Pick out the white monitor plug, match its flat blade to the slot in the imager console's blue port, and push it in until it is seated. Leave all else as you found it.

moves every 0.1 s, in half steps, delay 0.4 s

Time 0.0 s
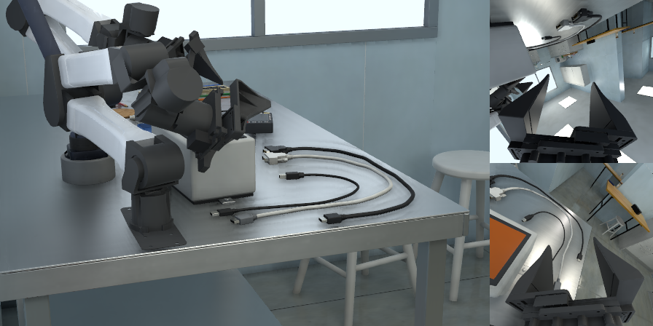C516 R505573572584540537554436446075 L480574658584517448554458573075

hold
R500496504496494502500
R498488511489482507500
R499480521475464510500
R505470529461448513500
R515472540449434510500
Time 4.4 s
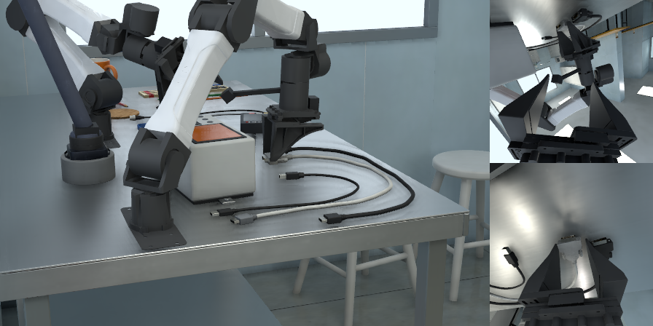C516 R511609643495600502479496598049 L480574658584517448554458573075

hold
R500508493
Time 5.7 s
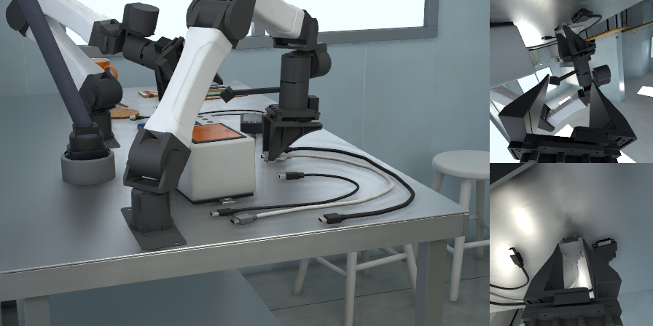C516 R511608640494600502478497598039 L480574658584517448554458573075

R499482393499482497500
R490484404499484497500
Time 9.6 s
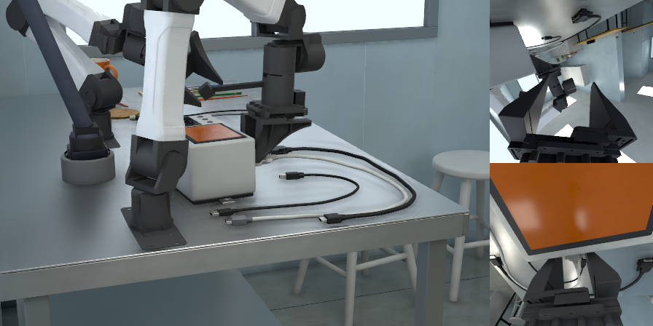C516 R501599601492600498462499592039 L480574658584517448554458573075

R320428381441510586500
R332436388445508579500
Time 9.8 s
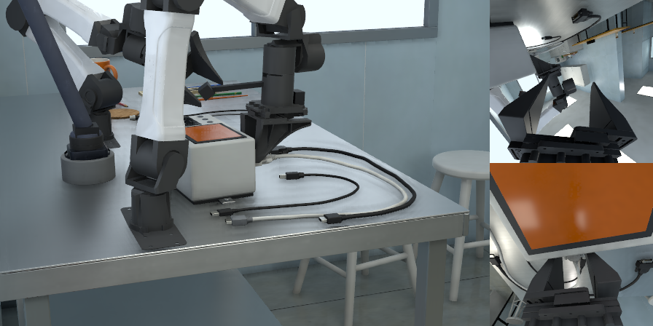C516 R501599601492600499459498591039 L480574658584517448554458573075

R348446399452504572500
R373460417461502558500
R401472435469502545500
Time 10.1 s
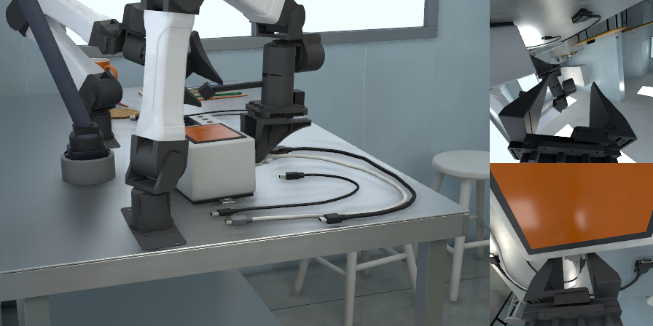C516 R501599601493600499459498591039 L480574658584517448554458573075

R429482455481502530500
R459490474489502517500
R496496500500502500500
R528500520510502485500
R534500524512502481500
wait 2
R513500513505502492500
R502500504501500498521
R501500503500500500500
R501500503
hold
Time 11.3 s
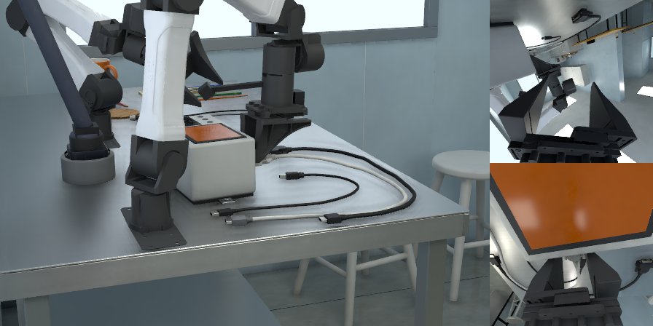C516 R502599602495600500460498592039 L480574658584517448554458573075

R503498502501500498515
R508486505
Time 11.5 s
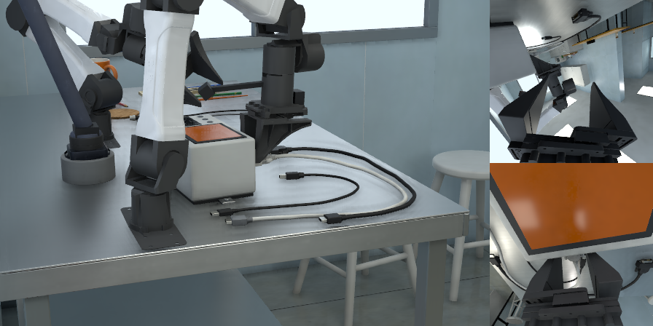C516 R502599602495600500460498592052 L480574658584517448554458573075

R514472509
R526452514502500494500
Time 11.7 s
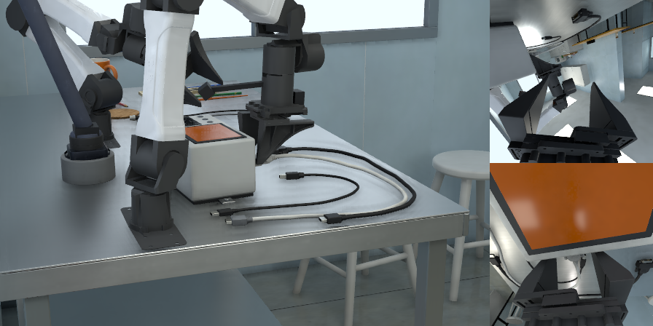C516 R502599601494600500460498592060 L480574658584517448554458573075

R536442518505500489500
R541440517508500479500
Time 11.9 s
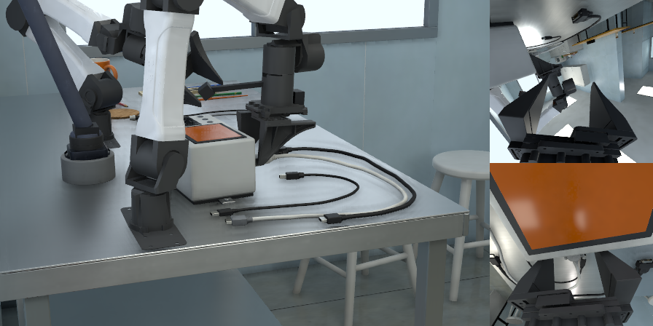C516 R502599601494600500460498592075 L480574658584517448554458573075

R541444514511500471500
R544442513515500465500
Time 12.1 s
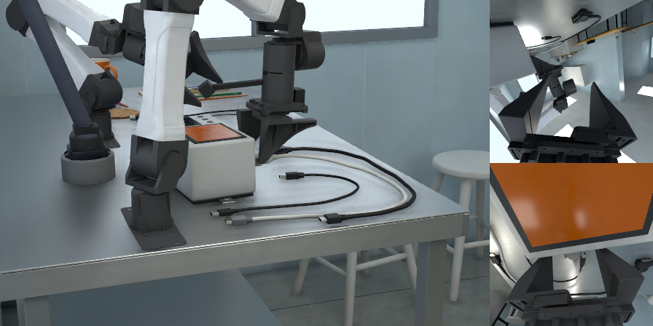C516 R503597602495600500460498592075 L480574658584517448554458573075

R548434518519500460500
R547432523521500456500
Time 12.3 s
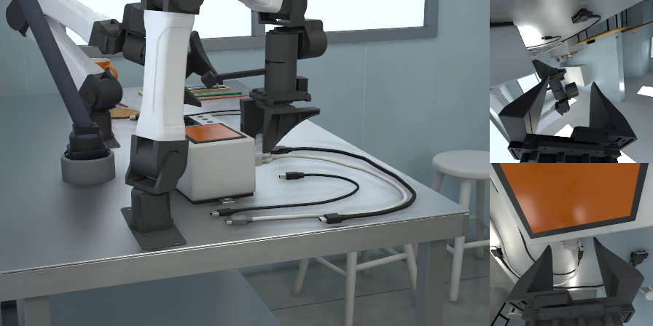C516 R505592603497600501460498592075 L480574658584517448554458573075

R544434523521500456500
R541434521520498458500
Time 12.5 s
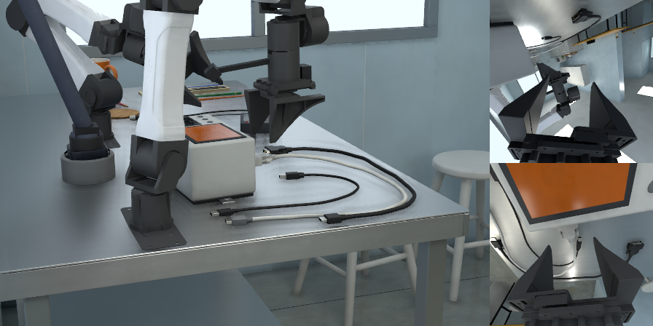C516 R508589605504600503460498592075 L480574658584517448554458573075

R538438519517498461500
R531448515514498466500
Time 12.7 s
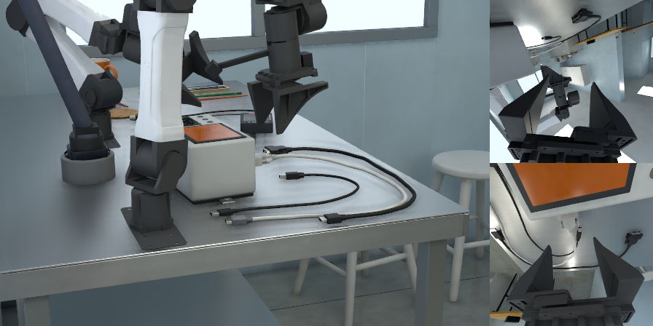C516 R512584606514599507460499592075 L480574658584517448554458573075

R524458511512500474500
R516472508
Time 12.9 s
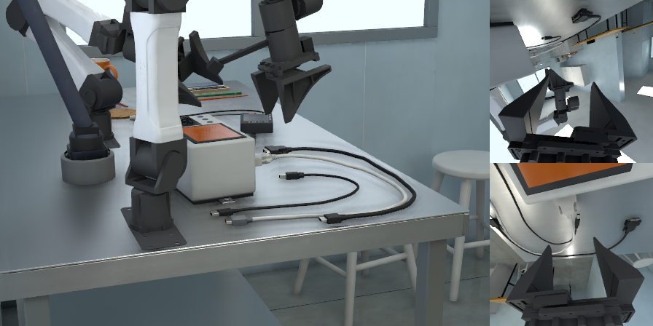C516 R515580607525596512460499592075 L480574658584517448554458573075

R508484503
hold
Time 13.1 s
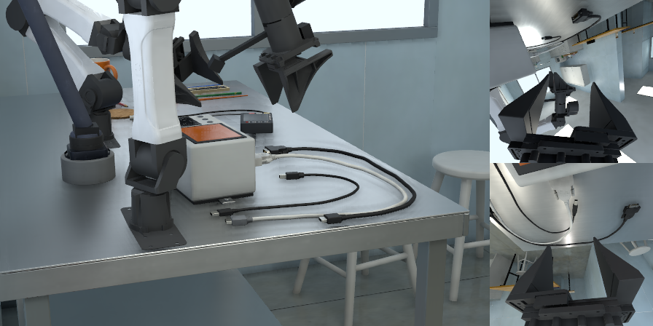C516 R519574609538591518460499592075 L480574658584517448554458573075

hold
hold
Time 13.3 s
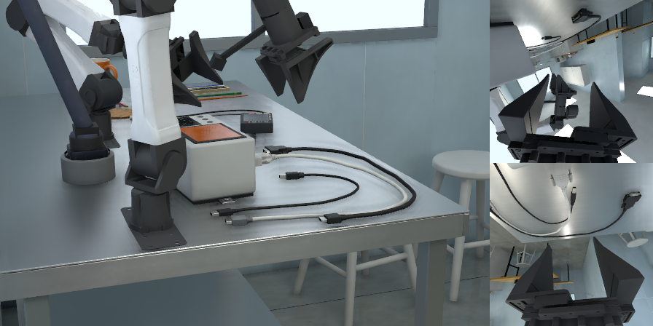C516 R521571610544588520460498592075 L480574658584517448554458573075

hold
hold
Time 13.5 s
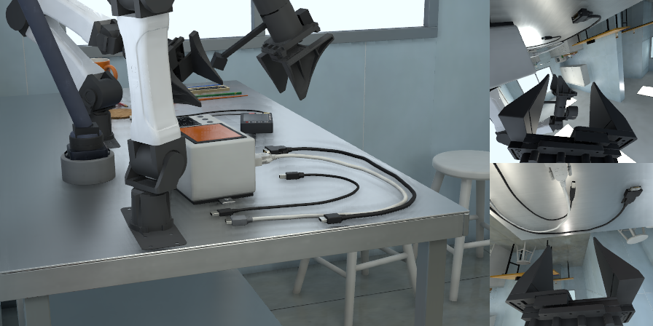C516 R521571610544587520460499592075 L480574658584517448554458573075

hold
hold
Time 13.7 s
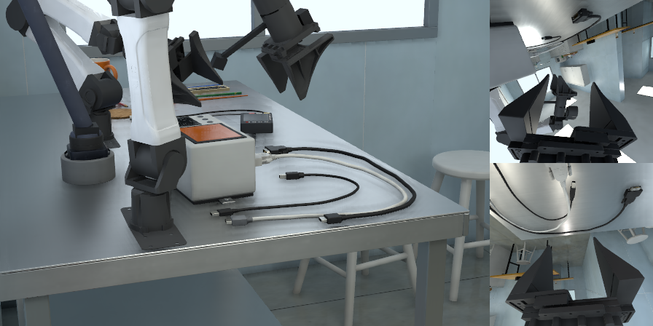C516 R521571610544587520460499592075 L480574658584517448554458573075

hold
hold
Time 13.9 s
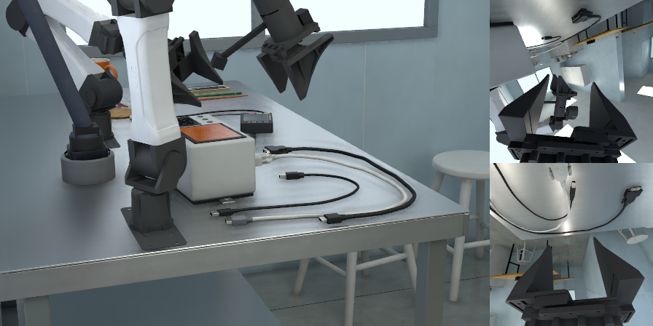C516 R521571610544587520460499592075 L480574658584517448554458573075

hold
hold
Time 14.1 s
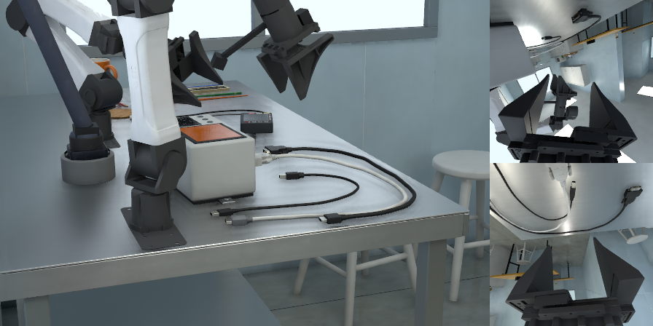C516 R521571610544587520460499592075 L480574658584517448554458573075

done
